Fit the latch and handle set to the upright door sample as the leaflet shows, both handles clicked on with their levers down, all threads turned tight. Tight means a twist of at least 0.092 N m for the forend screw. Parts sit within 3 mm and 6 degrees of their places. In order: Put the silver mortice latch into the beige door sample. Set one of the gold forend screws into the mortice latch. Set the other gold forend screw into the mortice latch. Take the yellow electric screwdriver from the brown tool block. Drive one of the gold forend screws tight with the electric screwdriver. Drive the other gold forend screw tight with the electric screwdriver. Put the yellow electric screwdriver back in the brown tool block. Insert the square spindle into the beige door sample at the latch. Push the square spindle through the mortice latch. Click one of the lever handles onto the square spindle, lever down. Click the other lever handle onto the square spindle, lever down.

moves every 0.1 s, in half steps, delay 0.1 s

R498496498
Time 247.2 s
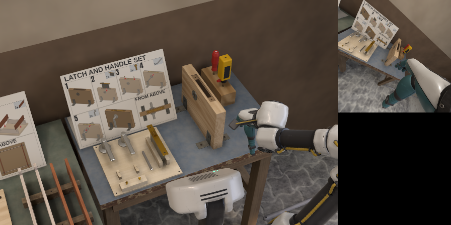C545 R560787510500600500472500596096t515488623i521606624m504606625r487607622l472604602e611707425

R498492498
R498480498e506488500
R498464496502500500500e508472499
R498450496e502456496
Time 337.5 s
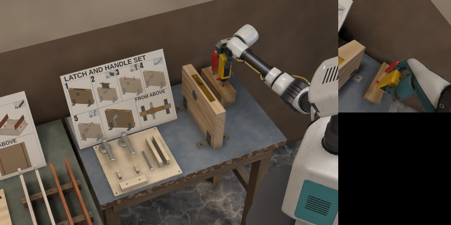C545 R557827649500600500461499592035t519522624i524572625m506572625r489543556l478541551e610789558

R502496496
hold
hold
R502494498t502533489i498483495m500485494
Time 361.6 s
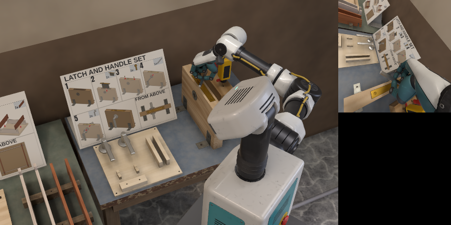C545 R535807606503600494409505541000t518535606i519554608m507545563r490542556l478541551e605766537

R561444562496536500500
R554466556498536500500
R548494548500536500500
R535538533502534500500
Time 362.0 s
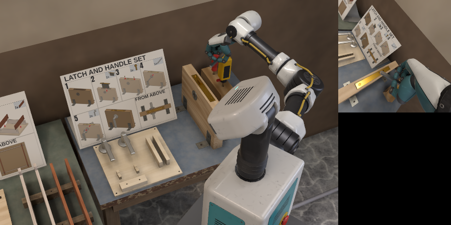C545 R548800619500600491423506564000t518535606i519555608m507545563r490542556l478541551e605763539

R524574522506532500500
R515594515508530497500
R509600511508528497500
R507602510508528497500
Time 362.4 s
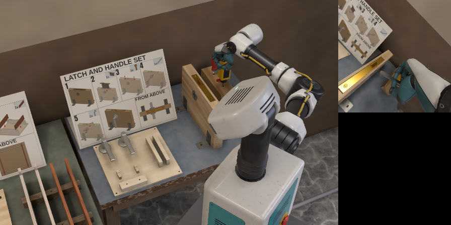C545 R552819624499600495440503580000t518535606i519555608m507545563r490542556l478541551e605772536

R507602508508528497500
R505594508506526500500
R500578504506522500500
R488548497504514498500
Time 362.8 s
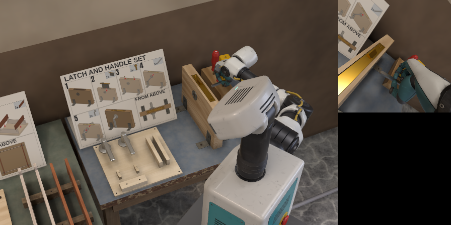C545 R553839626499600499457501590000t518535606i519555608m507545563r490542556l478541551e598787531

R481522489504506498500
R487506491
hold
hold
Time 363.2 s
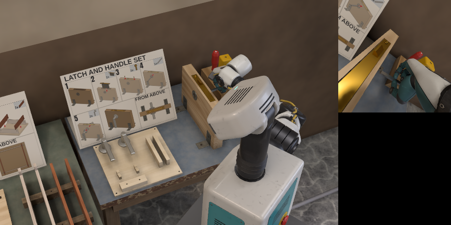C545 R551843626500600501459500591000t518535606i519555608m507545563r490542556l478541551e595790530

hold
hold
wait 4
R498496496t501505499i500494497r500501500
R494496494502504502500
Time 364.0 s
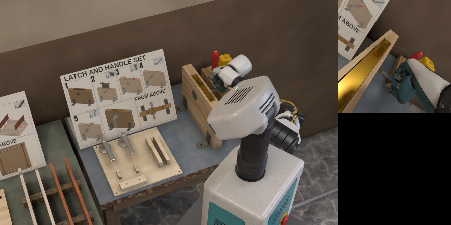C545 R551843626500600501459500591000t518535606i519554608m507545563r490543556l478541551e595790530

R489496493504506504500
R489496493506506504500
R489494493506504502500
R489494493
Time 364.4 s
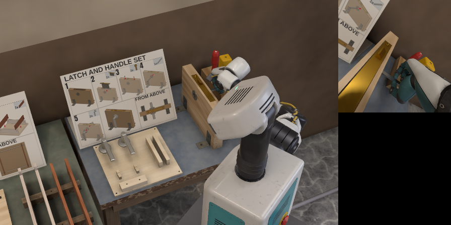C545 R548842625499600505463495593000t518535606i519554608m507545563r490543556l478541551e596792528

R489496493502502502500
R489496493
R489498493500500500500
R489496493
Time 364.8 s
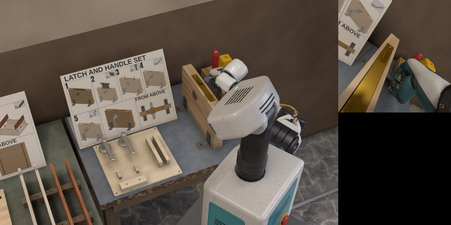C545 R546843624498600505463494593000t518535606i519554608m507545563r490543556l478541551e595793528

R489496493
R489494493
R489494493
R487496493
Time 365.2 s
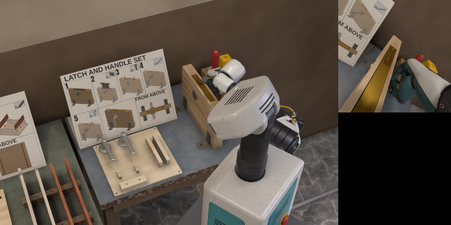C545 R544842623498600505463494593000t518535607i519554608m507545563r490543556l478541551e594794527

R487496493
R502496498
hold
hold
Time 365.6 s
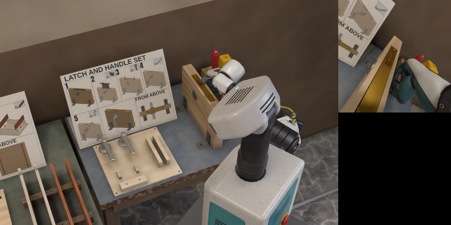C545 R544842623498600505463494593000t518535607i519554608m507545563r490543556l478541551e594794527

hold
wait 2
R500496498
R500496502
hold
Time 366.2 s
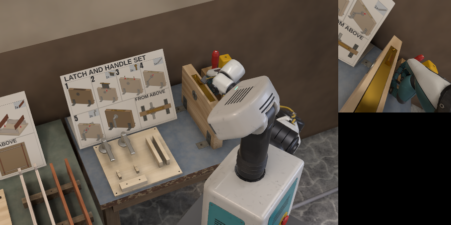C545 R544843623498600505463494593000t518535607i519554608m507545563r490543556l478541551e594794527

R494496498
R490496495
R489496493
R500496498
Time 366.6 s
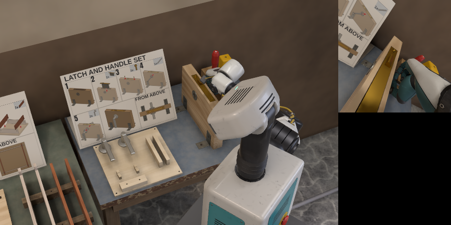C545 R543843623498600505463495593000t517535607i519554608m507545563r490543556l478541551e593795527

hold
R502494498
hold
hold
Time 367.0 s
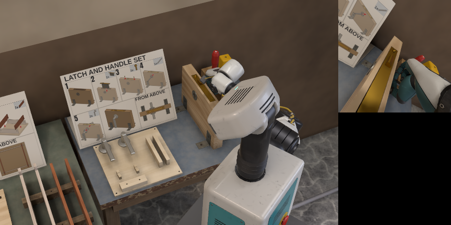C545 R543842623498600505463494593000t518535607i519554608m507545563r490543556l478541551e593794527

hold
hold
hold
R502496496502500498500
R504496496
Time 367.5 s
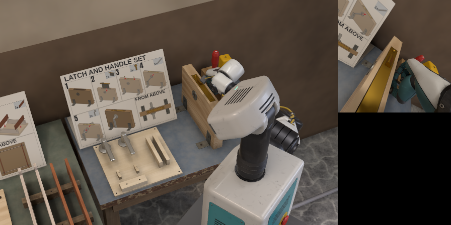C545 R543842623498600505463494593000t518535607i519554608m507545563r490543556l478541551e593794527

R506496494
R503496490
R495496490
R491496493
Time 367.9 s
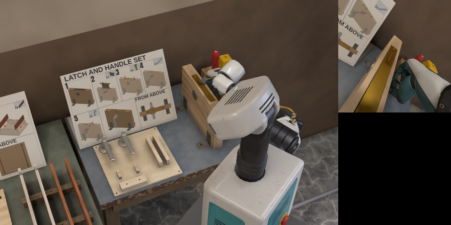C545 R544843622499600506463494593000t518535607i519554608m507545563r490543556l478541551e595794527

R489496493
R489496493
R489496493
R489496493
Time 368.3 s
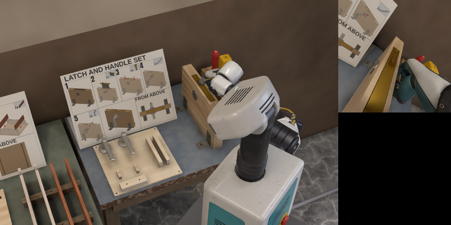C545 R542843621499600506463494593000t518535607i519554608m507545563r490543556l478541551e593795526

R489496493
R489496493
R491496493
R502496498
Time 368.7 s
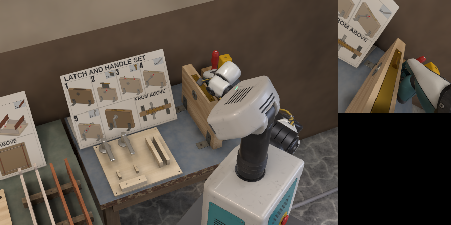C545 R540843621499600506463494593000t518535607i519554608m507545563r490543556l478541551e592796526

hold
hold
hold
hold
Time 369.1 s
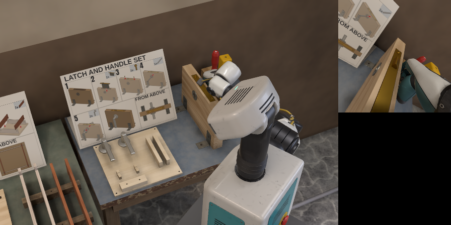C545 R541843621499600506463494593000t518535607i519554608m507545563r490543556l478541551e593796526

hold
R498496496t500506497i501495497
R494496494
R491496493
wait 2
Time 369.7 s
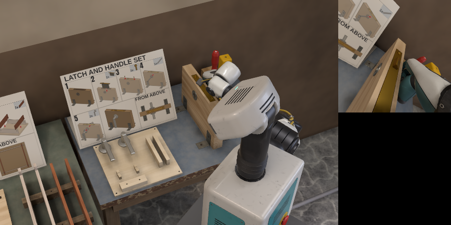C545 R540843621499600506463494593000t517536607i519555608m507545563r490543556l478541551e592796526

hold
Rt501502498i501497498
Rt501500500i500499500
Rt500498500i500502500
R498496496t500495501i500504500
Rt500493500i499508499m500499503r500499502l500499501
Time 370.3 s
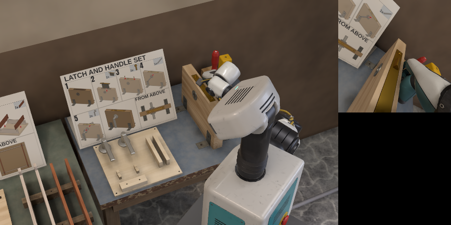C545 R540843620499600506463494593001t517535606i519556609m507545563r490543556l478541551e592796526

R500496498500502500500t500494500i499506499m500499506r500500504l500499504
Rt500495500m500500506r500499504l500499503
Rm500500506l501499505
Rm500500505r500497504l501499504
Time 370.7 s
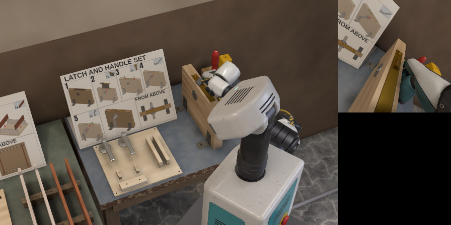C545 R540843620498600505464494593011t517528606i518563607m507544569r490542560l478540555e592796526

Rt501500500m500500504r500498504l501499504
R508498501500498500500t501501500i500499500r500499504
R525502510498498498500t501502500
R544506521496496498500t500503500r500500502
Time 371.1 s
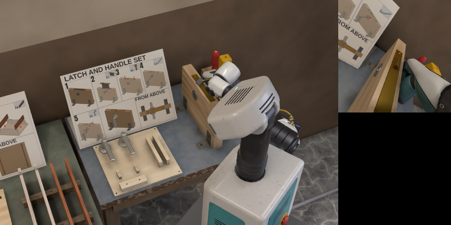C545 R541843621498600505463495593011t518528607i518563608m507544573r490540565l479539559e593795527

R556508528494496498500t500503500m500500501
R556506526494496498500
R542504519496496498500
R525500508
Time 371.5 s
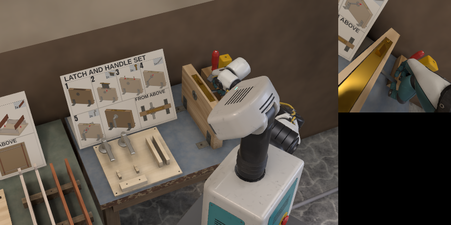C545 R552845627500600501460499592008t518530607i518563608m507544574r490540566l479539559e594791530

R510498501
hold
hold
Rt500504500i501495501
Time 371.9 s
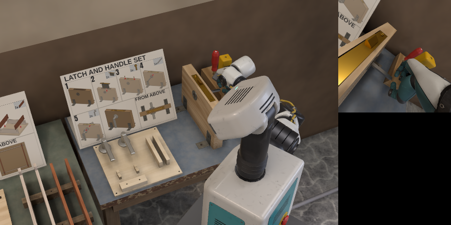C545 R554846628500600500460500591007t518531607i518563608m507544574r490540566l479539559e594790530

hold
Ri501495500
Rt499502500i500494500
Rt499502500i500494500
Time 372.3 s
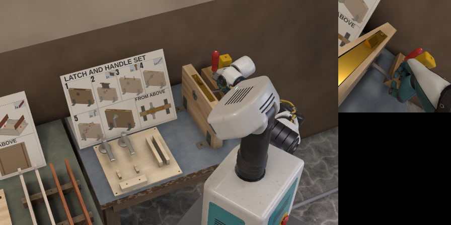C545 R554846628500600500460500591000t518535607i519556608m507544574r490540566l479539559e594790530

Rt500502500i501495500
Rt500503500
Rt500503499i500498499
Rt500504499
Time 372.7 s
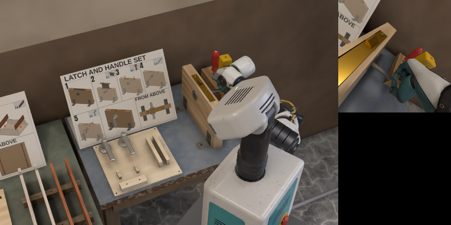C545 R554846628500600500460500591000t517538607i519551608m507544574r490540566l479539559e594790530

Rt500505500
hold
Rt500501499i500498499
Rt501502498i501497498m500500497r500501498l500501498
R500494496r500500497l500500498
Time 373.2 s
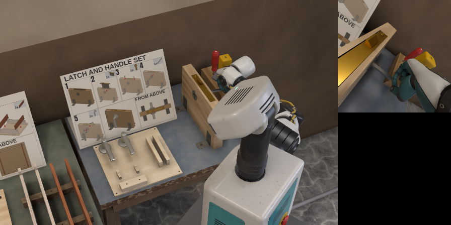C545 R554846628500600500460500591000t517540607i519551608m507544574r490540566l479539559e594790530

R499496492m500500497r500500497l500500497
R501498488500498500500m500500497r500500497l500501498
R499496490m500500497r500501498
Rr500501498l501501499
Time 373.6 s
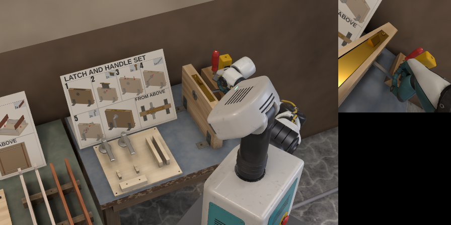C545 R554846626500600500459500591000t518540606i520551608m507544569r490540562l478540556e596790530

hold
R500498496t500501499
hold
R496496494
R492494495
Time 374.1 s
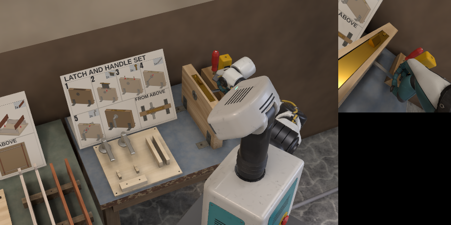C545 R554846626500600500459500591000t517539606i520551608m507544569r490541561l479541555e596790530

R490494495
R488492495
R486492495t501504498i501495498m500500499l500500499
R488494495t501503499i500497499m500500498r500501499
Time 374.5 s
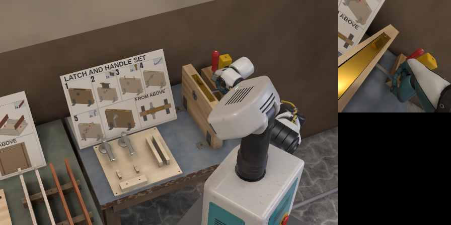C545 R552845626500600500459500591000t517539606i520551608m507544568r490541561l479541555e594791530

R488494495
R488492495i500497498
R488494495i501498498
R489496493t501504498i501497498r500500499
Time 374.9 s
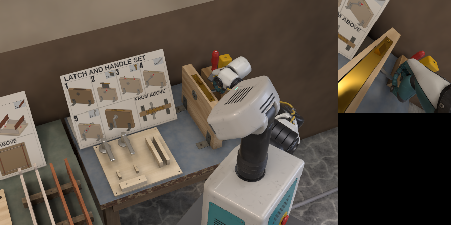C545 R549845625500600500459500591000t517539606i520550608m507544567r490542560l479541554e593792529

R491496493t501503498i500498498l500500499
R491494493
R489494493
R489494493
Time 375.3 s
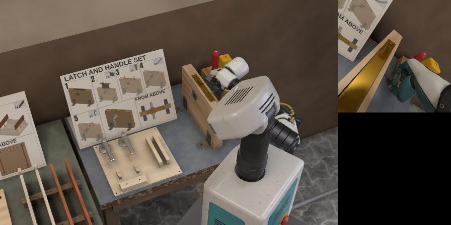C545 R547845624500600500459500591000t517540606i519551607m507544567r490542559l478541553e592793529

R489494493t501504498i501497498
R489494491i501496498m500501499r500501499l500500499
R489496491t501505498i501495498m500501498r499501498l500501499
R489496493i500496498m500500497l500501498
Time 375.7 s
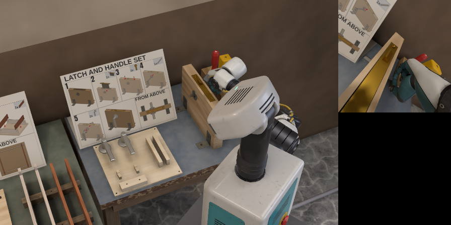C545 R545844623500600500459500591000t517540606i520550607m507544566r490542559l478541553e592793529

Rt500503499i500497499m500500499l500500499
Ri500498499m500500501r500500501l501500501
Rl501499502
hold
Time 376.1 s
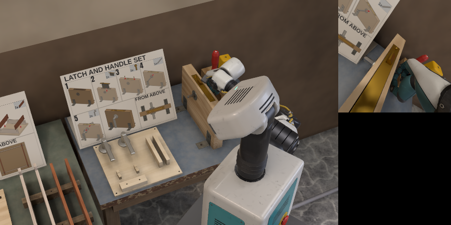C545 R544844623500600500459500591000t517540606i519551608m507545565r490542559l479541553e591794529

Rm500500501r500499501
Rt501504498i500497498r500499500
R502494498t501505497i501496497m500500499r500500499l500501499
R508482499i501495497m500500498r500501498l500501498
R512468503t501506497r500501498
R510462501i501495497m500500498r500501498
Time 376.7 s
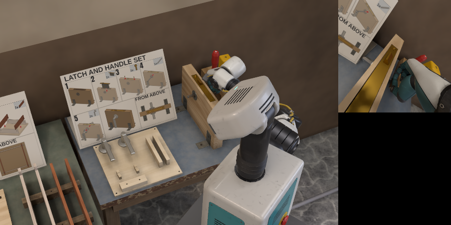C545 R545841624500600500459500591000t517540606i519550607m507545564r490543557l478541552e593792529

R506462500t501502499i500498499m500501498r500501498l500501499
R502476498i500499499m500500501r500500501l500500501
Rt501501499m500499503r500499502l501499502
Rm500499504r500499503l501499503
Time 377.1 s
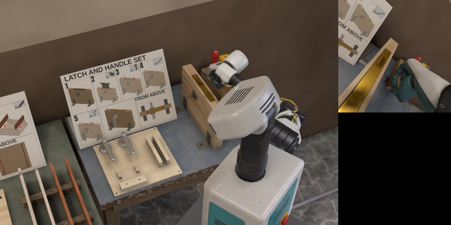C545 R546837624500600500459500591000t517540606i519551607m507544564r490543558l478541552e595789530

Rr500499502l501499502
Rm500500502
Rr500499501
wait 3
R500474496
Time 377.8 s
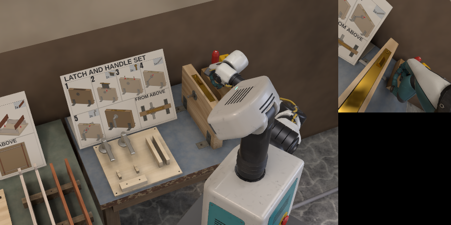C545 R546837624500600500459500591000t517539606i519551607m507544567r490541560l479540554e595789530

R500452496
R500432498
R500428498
R500438498
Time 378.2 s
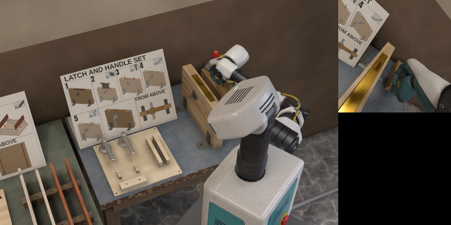C545 R546826624500600500459500591000t517539606i519551607m507544567r490541560l479540554e599783533

R500456498
R500476498
hold
hold
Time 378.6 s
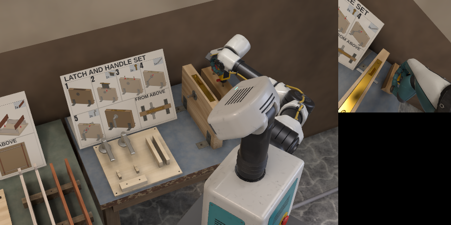C545 R546819624500600500459500591000t517539606i519551607m507544567r490541560l479540554e601780534

R500496496t500501499i500499500
Rt500498503i499503505m499500501
Rt500485514i496522517m499500502r500500501l500500501
Rt498465519i494543518m500500504r500500502l500500502
Rt498457513i496545508m500500505l501499503
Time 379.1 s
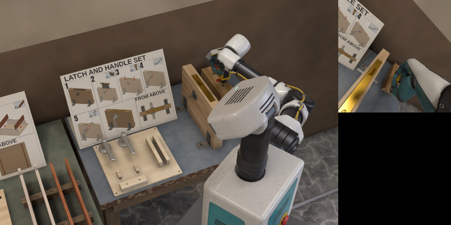C545 R546819624500600500459500591009t517530616i516565621m506544569r490541561l479540555e601779534

Rt498465503i500528499m500500505r500500502l501498503
Ri502514497r500500502l500499503
Rt500492498m500500501r500500502
Rr500500502
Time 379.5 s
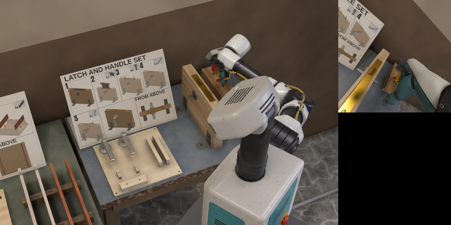C545 R546819624500600500459500591070t515489623i515605624m506544574r490541564l479538559e601779534

R498496496t500510501i500494502r500499502
R489488491500492500500i500488502
R477480482500484500500t500515501i500488501
R466472475500474498500t500512500i500489500
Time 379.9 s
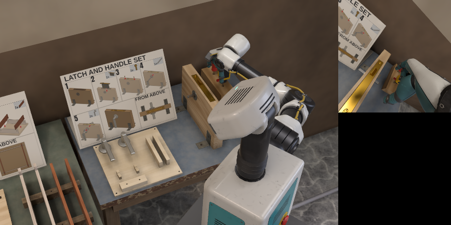C545 R544817622500600500454500589054t515500625i515594626m506544574r490540566l478539559e601779534

R457468467500468498500t500512500i500490500
R449468462500464500500t500512500i500488500
R447474460500462500500t500512500i500489500
R442484456498462500500t500509500i500489500
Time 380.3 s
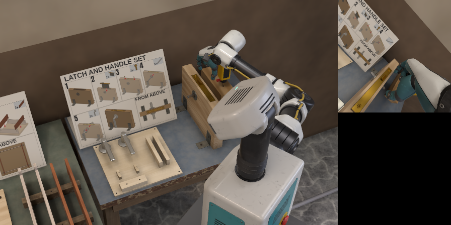C545 R533812615501600500432500573032t515515625i515580626m506544574r490540566l478539559e599779535

R440496454498462502500t500502500i500497500
R434514449500462502500t500501500i500496500
R432532445500462500500i500496499
R429544439498462500500t500505499i500491499m500500498r500500499l500501499
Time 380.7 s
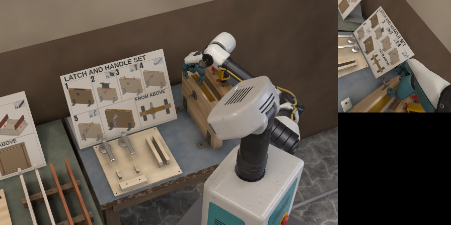C545 R519815604501600500414500551025t515519625i515574625m506544574r490540566l478539559e591786534

R427550437500462500500t500502500i500498500m500500499r499500500l501500500
R427552439500462500500i500502500m500500501r500500501
R425552438500462500500r500500501l500500501
R427552439500462500500m500500501
